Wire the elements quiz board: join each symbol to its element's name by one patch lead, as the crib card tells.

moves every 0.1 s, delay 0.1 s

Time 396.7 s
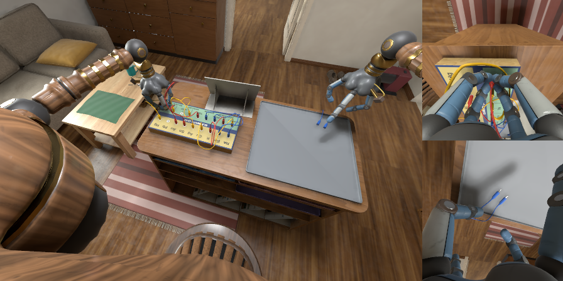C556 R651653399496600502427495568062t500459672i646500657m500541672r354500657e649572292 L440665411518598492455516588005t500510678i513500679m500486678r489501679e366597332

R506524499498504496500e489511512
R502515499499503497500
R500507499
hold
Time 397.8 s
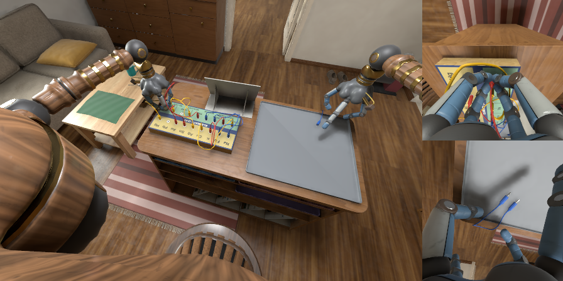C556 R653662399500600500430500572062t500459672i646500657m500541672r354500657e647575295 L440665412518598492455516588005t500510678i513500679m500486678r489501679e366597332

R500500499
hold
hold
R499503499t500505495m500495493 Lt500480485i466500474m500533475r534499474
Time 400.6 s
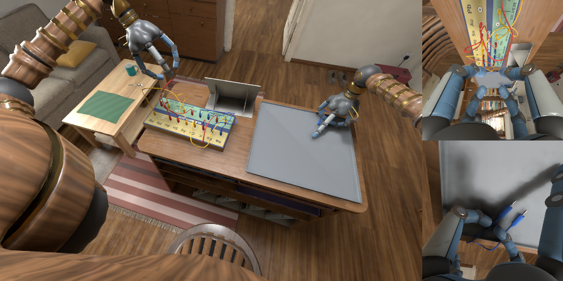C556 R652680399500600500432500573013t500483662i646500657m500517662r354500657e644586296 L456608404549586484463537585050t500535679i534500678m500465679r465500679e364582335

R500501498
Rm499503502
Rt500501501m500499501
Rt500504501m500496501
hold
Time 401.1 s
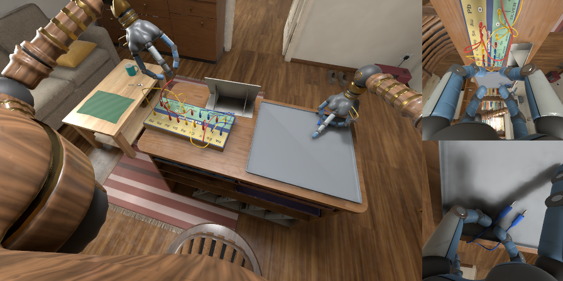C556 R651680399500600500432500573013t500484663i646500657m500516663r354500657e644586296 L456608404549586484463537585050t500535679i534500678m500465679r465500679e364582335

Rt500505500m500495500
Rt500505500m500495500
Rt500505500m500495500
Rt500504501m500496501
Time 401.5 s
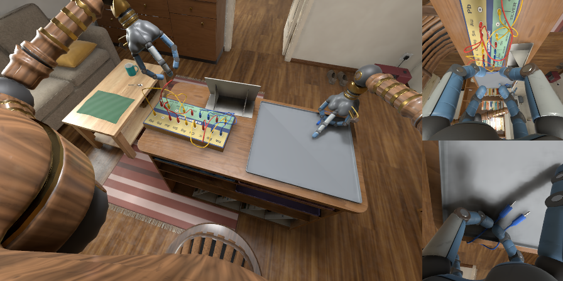C556 R651680399500600500432500573000t500491662i646500657m500510662r354500657e644586296 L456608404549586484463537585050t500535679i534500678m500465679r465500679e364582335

Rt500504500m500495501
Rt500500499m500499499
Rt500503497i498500501m500495496r502500502
Rt500506496i495500504m500492494r507500506
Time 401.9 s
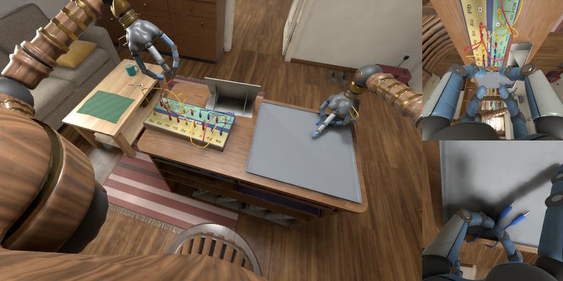C556 R652680399500600500432500573000t500491663i646500657m500509664r354500657e644586297 L456608404549586484463537585050t500535679i534500678m500465679r465500679e364582335

Rt500507496i492500506m500490494
R500500498i492500506r508500506
R500494497500498500500i492500506r508500506
R499485494500496500500i492500506m500490493r508500506
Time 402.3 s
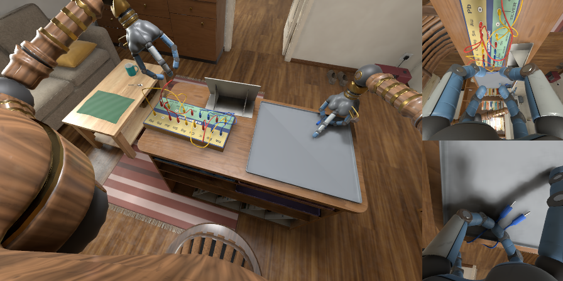C556 R651680398500600500432500573000t500492664i638500664m500509664r362500664e644585296 L456608404549586484463537585050t500535679i534500678m500465679r465500679e364582335

R496474484500494500500i492500505r508500505e514483487
R493468473500492500500i492500505r508500505
R490472463500490501500i492500505r508500505
R487480456499489501500i492500505r508500505
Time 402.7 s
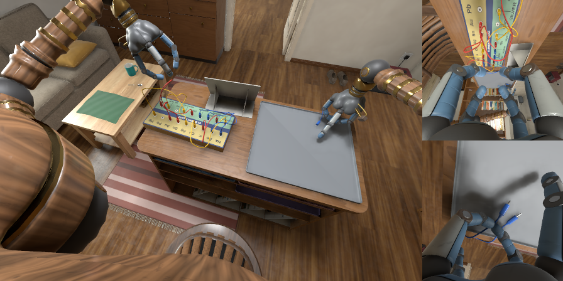C556 R649669390501600501424500565000t500492664i628500670m500509664r372500671e655578284 L456608404549586484463537585050t500535679i534500678m500465679r465500679e364582335

R486489453499489501500i491500505r509500505e521492466
R486497453499490501500i492500504e518496466
R487505456499491501500i494500503e514502470
R489512462499491501500i496500502r503500501e510506475
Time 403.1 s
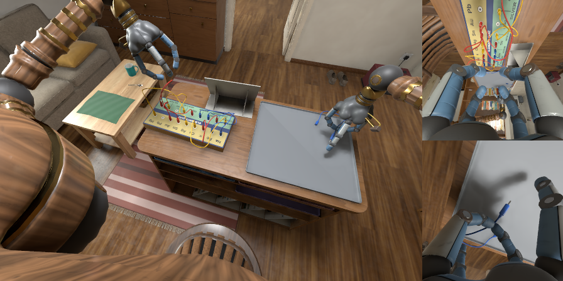C556 R643666370501600501415500552000t500492664i619500676m500509664r381500676e664575267 L456608404549586484463537585050t500535679i534500678m500465679r465500679e364582335

R492517472499492501500r503500501e505510484
R495520481499494501500e502511491
R497517489499496501500
R499511495499497501500
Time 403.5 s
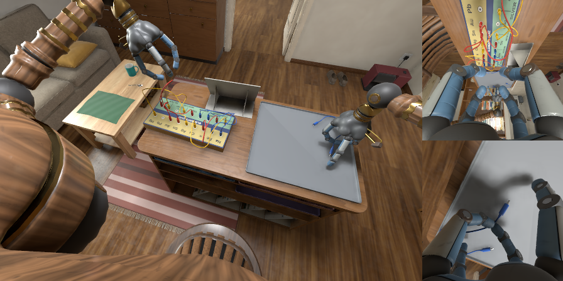C556 R640673360500600500410500543000t500492664i616500677m500509664r384500677e666579261 L456608404549586484463537585050t500535679i534500678m500465679r465500679e364582336

hold
R500501499
hold
hold
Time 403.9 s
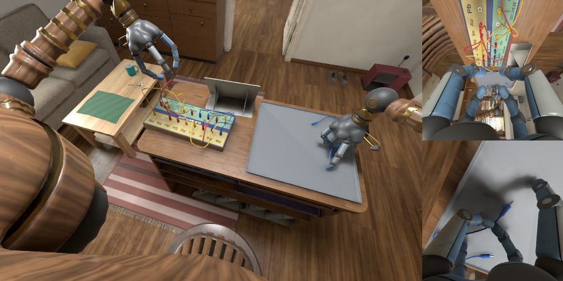C556 R639675359500600500409500541000t500492664i616500677m500509664r384500677e666580261 L456608404549586484463537585050t500535679i534500678m500465679r465500679e364582335

hold
hold
Rt500503496i508500496m500495495r492500496
Rt500496498i517500491m500503497r483500491
Rt500492499i522500487m500508499r478500487
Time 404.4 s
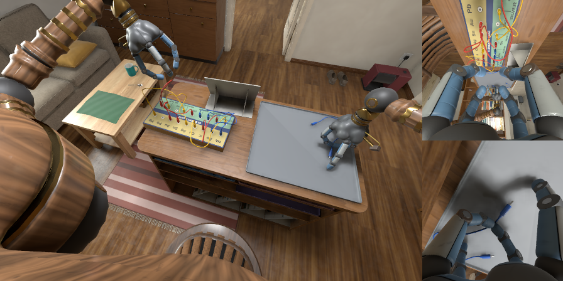C556 R639675359500600499409500541000t500491663i619500675m500509663r380500675e666580261 L456608404549586484463537585050t500535679i534500678m500465679r465500679e364582335

Rt500491500i519500488m500509500r481500487
Ri513500490r486500489
Rt500498500i509500492m500503501r491500492
Ri505500496
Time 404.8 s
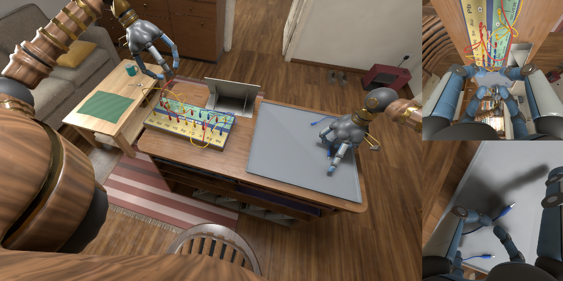C556 R639675359500600499409500541015t500482663i641500662m500517662r358500661e666580261 L456608404549586484463537585050t500535679i534500678m500465679r465500679e364582335

hold
Ri505500496
Ri502500498
hold
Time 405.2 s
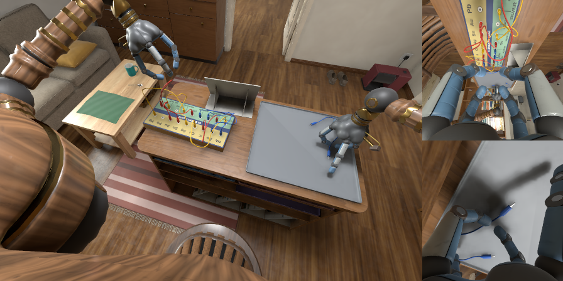C556 R639675359500600499409500541015t500483663i646500657m500518663r354500657e666580261 L456608404549586484463537585050t500535679i534500678m500465679r465500679e364582335

R500498499
R500494499501503500500i502500498
R500487500501506500500i503500497
R503479503500509500500
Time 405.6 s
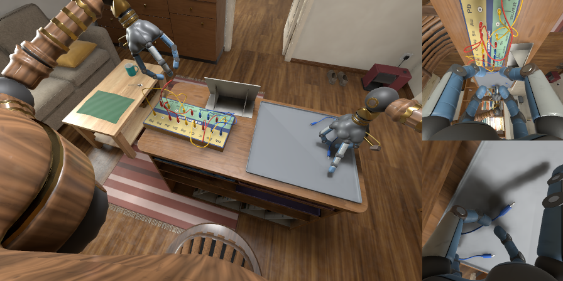C556 R639673359500600500410500544015t500483663i644500660m500518663r354500657e666579260 L456608404549586484463537585050t500535679i534500678m500465679r465500679e364582335

R507474506500512500500
R512475511500514500500e498487510
R517479516500515500500
R520485521500515500500
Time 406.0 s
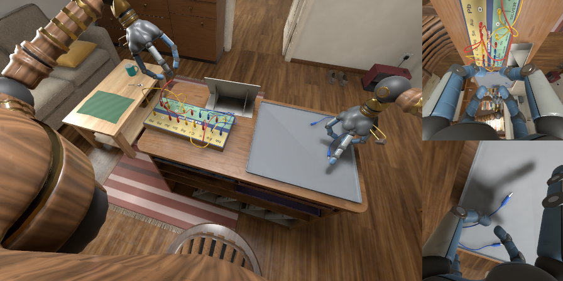C556 R644663363500600500420500560015t500483663i643500660m500518663r354500657e666573263 L456608404549586484463536585050t500535679i534500678m500465679r465500679e364582336

R522492522500514500500
R522498522500514499500
R521500520501513499500e491500520
R516501515501510499500
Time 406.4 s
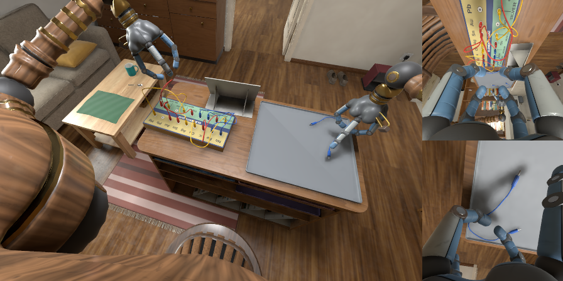C556 R653660374500600500436500577015t500483663i643500660m500518663r354500657e662573271 L456608404549586484463536585050t500535679i534500678m500465679r465500679e364582335

R511501509501507499500
R505501504
hold
hold
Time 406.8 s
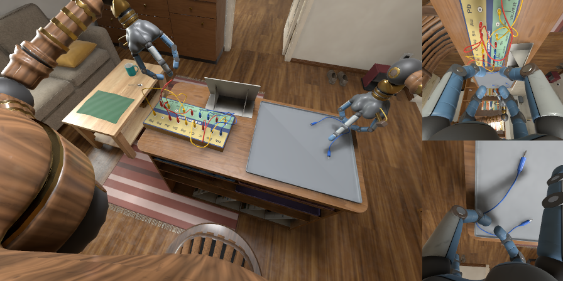C556 R657661378500600500443500582015t500483663i643500660m500518663r354500657e661574274 L456608404549586484463537585050t500535679i534500678m500465679r465500679e364582335

hold
R501508498500501500500
R501518498500502500500
R501525499500502500500
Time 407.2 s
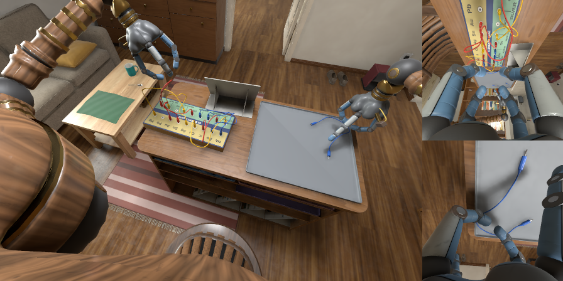C556 R658664377500600500443500582015t500483663i643500660m500518663r354500657e661576274 L456608404549586484463537585050t500535679i534500678m500465679r465500679e364582335

R501527499500502500500e494516508
R501527499500502500500e494514506
R501525498500502500500e494514507
R500520498
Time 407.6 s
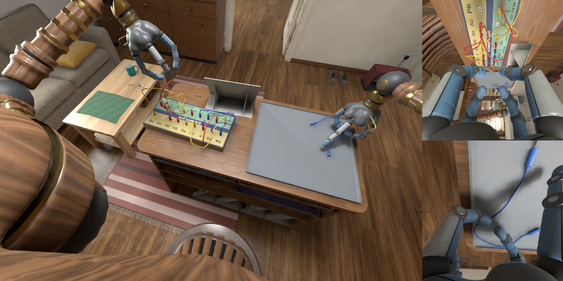C556 R658676377500600500446500584015t500483663i643500660m500518663r354500657e659583275 L456608404549586484463537585050t500535679i534500678m500465679r465500679e364582335

R500512499501501499500
R499505499
R500501498
Rt500500501
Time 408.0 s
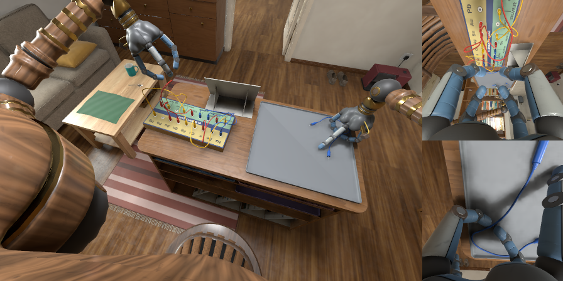C556 R658681378501600500447500585014t500483662i643500660m500517662r354500657e659585275 L456608404549586484463537585050t500535679i534500678m500465679r465500679e364582335

hold
Rt500502501i503500497m500498501
Rt500504501m500496501
Rt500504501m500496501
Rt500505500i503500497m500495500
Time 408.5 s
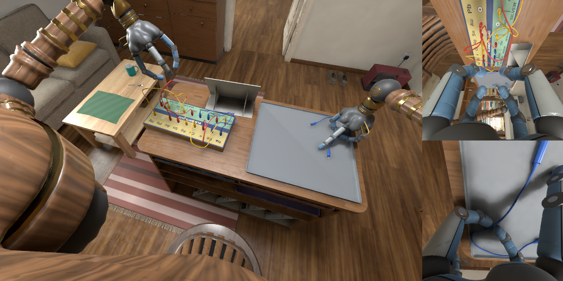C556 R658681377501600500447500585007t500487663i643500660m500513662r354500657e659585275 L456608404549586484463537585050t500535679i534500678m500465679r465500679e364582335

Rt500505500m500495500
Rt500504500m500496500
Rt500504501m500496501
Rt500504501m500496502
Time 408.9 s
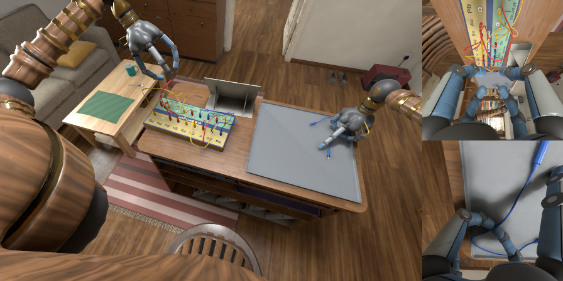C556 R658681377501600500447500585000t500492662i642500661m500509662r354500657e659585275 L456608404549586484463537585050t500535679i534500678m500465679r465500679e364582335

Rt500504501m500495502
Rt500505500m500494501
Rt500502498m500497498
Rt500505496i502500498m500493495r502500502
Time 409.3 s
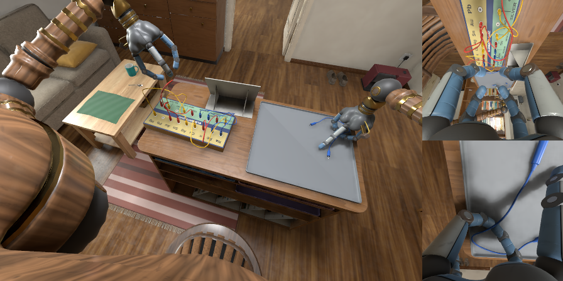C556 R658680378501600500447500585000t500493665i642500661m500508665r354500657e659584276 L456608404549586484463537585050t500535679i534500678m500465679r465500679e364582336

Rt500507494i498500501m500490493r505500504
Ri494500505m500489493r508500506
R500502498t500507495i493500505r508500506
R500497498i493500505m500489493r508500506
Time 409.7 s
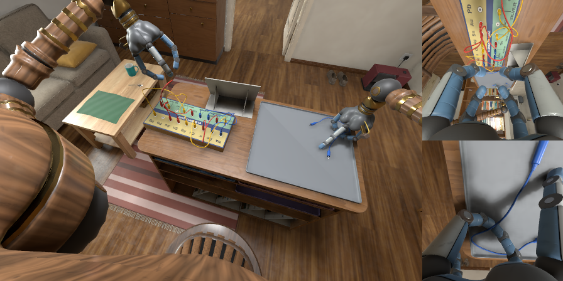C556 R658680378500600500447500585000t500493664i638500665m500507664r361500663e659585276 L456608404549586484463537585050t500535679i534500678m500465679r465500679e364582335

R500490499500499500500i493500505r508500505
R497477502501498501500i492500505r508500505
R493466505501498501500i492500505r508500505e500484506
R489458509501498501500e498479511
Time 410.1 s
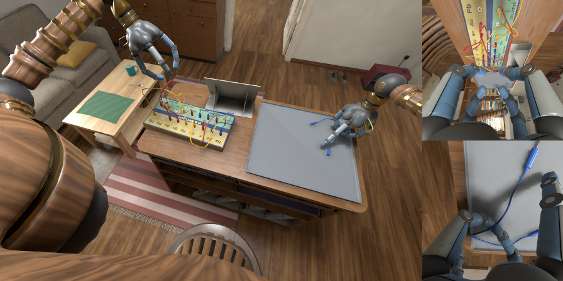C556 R656671379499600501445499584000t500493664i628500671m500507665r371500669e659580275 L456608404549586484463537585050t500535679i534500678m500465679r465500679e364582335

R485454512501497501500t500508494i493500504r505500503e496479514
R483453514501496501500r506500503e495477514
R483453514500496501500r506500503e493478515
R484451513500497501500i497500501r504500503e492477515
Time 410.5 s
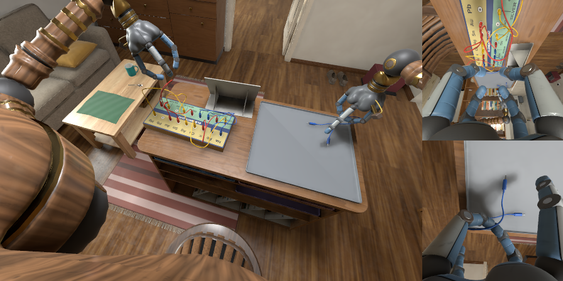C556 R649650385498600502441497581000t500493664i622500675m500507665r377500673e658568279 L456607404549586484463537585050t500535679i534500678m500465679r465500679e364582335

R486450511501497501500r503500502e491477513
R486449510501496502500i497500501r504500503e492477512
R487450509501496502500i496500502r506500503
R489450508501497501500
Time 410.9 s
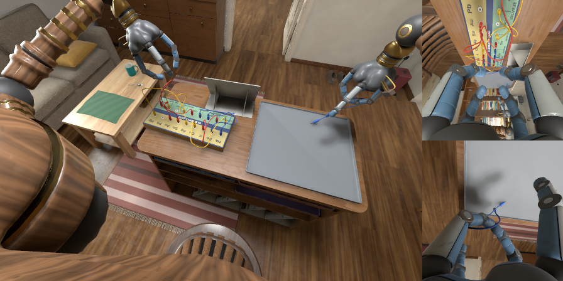C556 R643628390496600504437495577000t500493664i618500676m500507665r382500676e656558283 L456608404549586484463537585050t500535679i534500678m500465679r465500679e364582335

R489449506500497501500i497500501e490477511
R488449505500497502500e489475512
R489448505501496502500e489476510
R489449504501496501500e488477510
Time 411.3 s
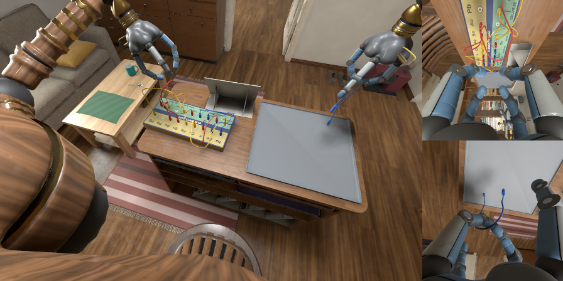C556 R638606393494600504433493574000t500493664i615500677m500507665r384500677e653547286 L456608404549586484463537585050t500535679i534500678m500465679r465500679e364582335

R488449502501497501500e487478513
R487449502501497501500e486478512
R485450501501497501500e485477512
R482450500500496501500e483478512
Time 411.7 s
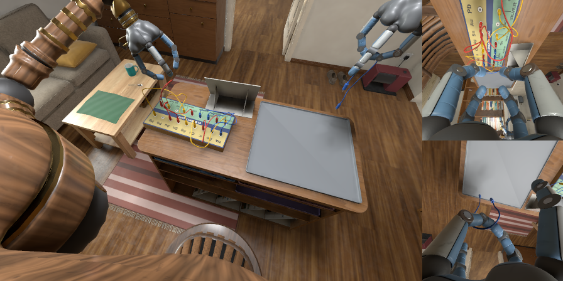C556 R631583395493600506429491570000t500493664i615500677m500507665r385500677e648536289 L456608404549586484463537585050t500535679i534500678m500465679r465500679e364582335

R481451499500496501500e482478512
R478453499501497501500e482478511
R475454498501497501500e482480510
R470457497501497502500e481481512
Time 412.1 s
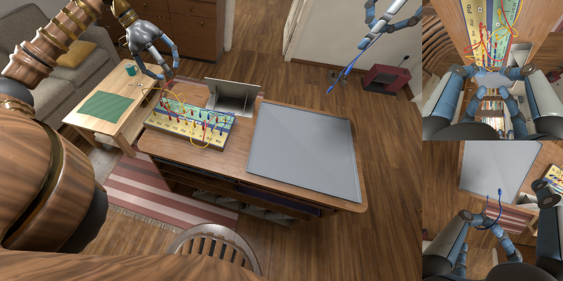C556 R621561395491599506426489566000t500493664i615500677m500507665r385500677e641525292 L456608404549586484463537585050t500535679i534500678m500465679r465500679e364582335

R467460497501497501500e480482512
R463465496501496501500e481485512
R459468496501496502500e480485512
R456473495500497502500e480487512
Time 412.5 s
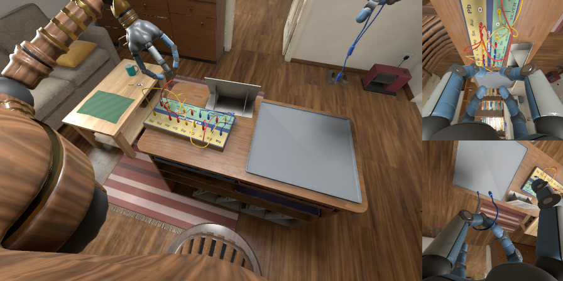C556 R604545394489599507423487562000t500493664i615500677m500507665r385500677e634517295 L456608404549586484463537585050t500535679i534500678m500465679r465500679e364582335

R454477495501497501500e481489512
R452481495501496501500e481491512
R452485495501496502500e481494513
R450488495501497502500e480495514
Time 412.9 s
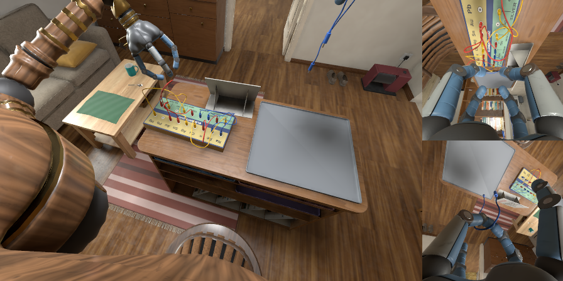C556 R583537393487599508420485558000t500493664i615500677m500507665r385500677e627512299 L456608404549586484463537585050t500535679i534500678m500465679r465500679e364582335

R449491495501497502500e479496514
R449493495501496502500e479497515
R450495495501496502500e478498516
R449496495501496501500e476499516
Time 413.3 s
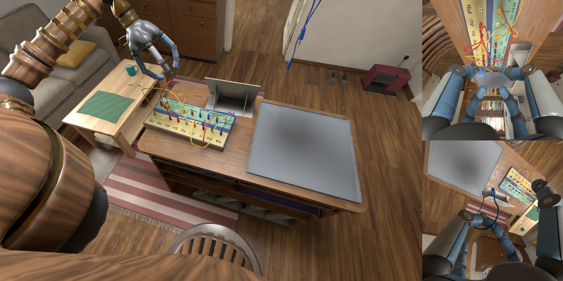C556 R560534391485598508417483553000t500493664i615500677m500507665r385500677e618510304 L457608404549586484463537585050t500535679i534500678m500465679r465500679e364582335

R449498496501497501500e475500516
R448499496501497502500e474500516
R449500496501496502500e473501516
R449500497501496502500e471501516
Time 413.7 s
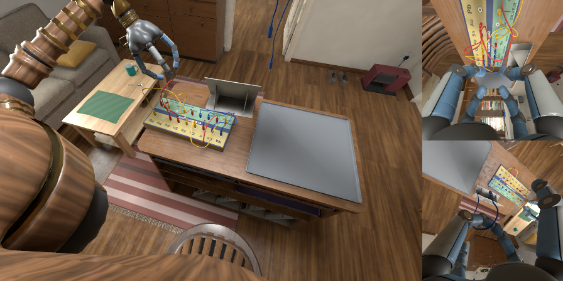C556 R536534390483598508415481548000t500493664i615500677m500507665r385500677e607508310 L457608404549586484463537585050t500535679i534500678m500465679r465500679e365582335

R449501498501497502500e469502516
R449502498501497502500e468503516
R449503498501496502500e466504515
R449503498502496502500e464503515
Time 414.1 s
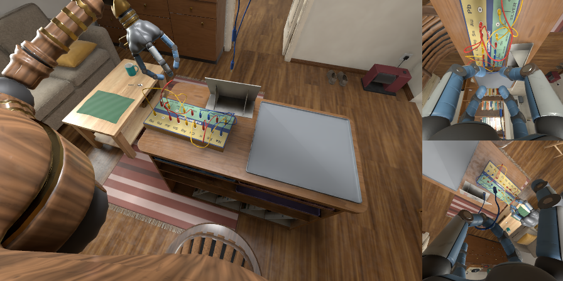C556 R513535390480598508412479544000t500493664i615500677m500507665r385500677e593509316 L457608404549586484463537585050t500535679i534500678m500465679r465500679e365582335

R450503499502497501500e463504513
R451504500502497501500e461505513
R453504501501497502500e460506511
R456503502501497502500e461506509
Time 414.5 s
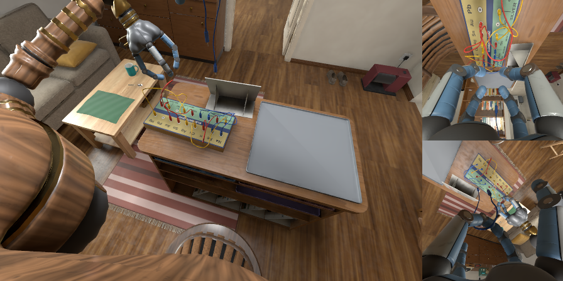C556 R490537391479597508411477539000t500493664i615500677m500507665r385500677e577510321 L457608404549586484463537585050t500535679i534500678m500465679r465500679e365582335

R460503502502497501500e462506508
R465502503502498501500e464506506
R469502503501498501500e465506503
R475502503501498501500e470505501
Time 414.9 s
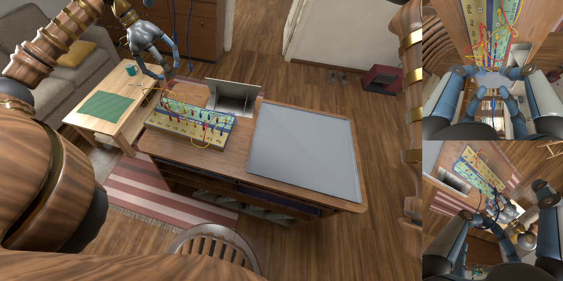C556 R474538393477597508410476535000t500493664i615500677m500507665r385500677e561512323 L457608404549586484463537585050t500535679i534500678m500465679r465500679e365582335

R481502503
R489500502501500501500
R494500500
R498500499
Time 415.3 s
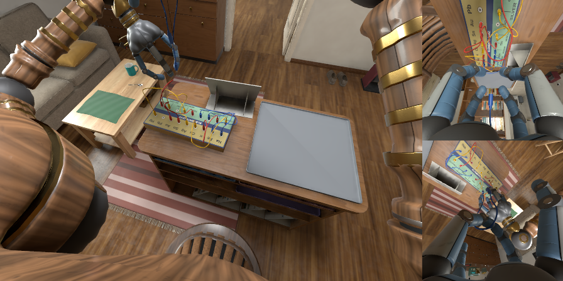C556 R467539395476597508409475534000t500493664i615500677m500507665r385500677e555512323 L457608404549586484463537585050t500535679i534500678m500465679r465500679e365582335

hold
hold
hold
hold
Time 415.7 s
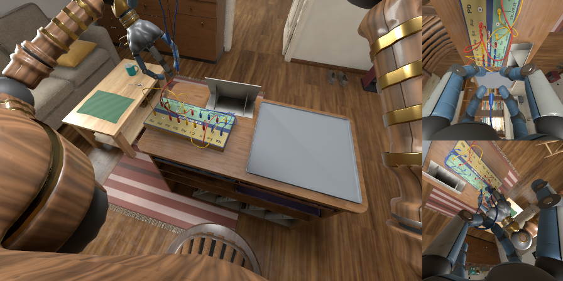C556 R467539395476597509410475534000t500493664i615500677m500507665r385500677e554512323 L457608404549586484463537585050t500535679i534500678m500465679r465500679e365582335

hold
R502498497
hold
hold
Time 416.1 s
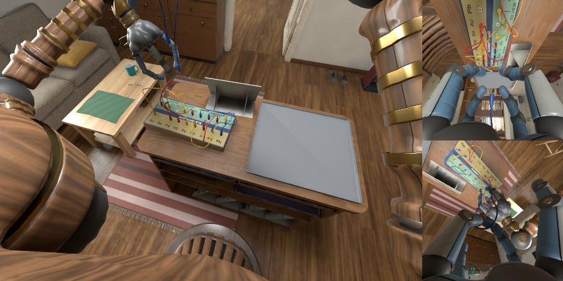C556 R467539395476597509410475534000t500493664i615500677m500507665r385500677e555512323 L457608404549586484463537585050t500535679i534500678m500465679r465500679e365582335

hold
hold
hold
hold
